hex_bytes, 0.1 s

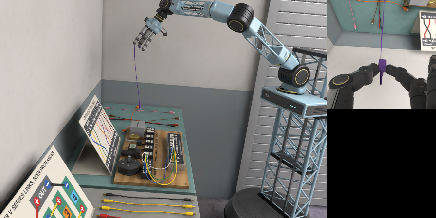R -123 260 1990, -55 84 -1, 1 -1 -100, 11, tips 0 -17 175, 30 106 171, 0 18 177, -30 94 176. Base. Camera 1612, 3 32 95, 100 -8 0

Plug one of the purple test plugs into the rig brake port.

94682274C80D8D07F8FF7800800800800800800800800800800800800800800800
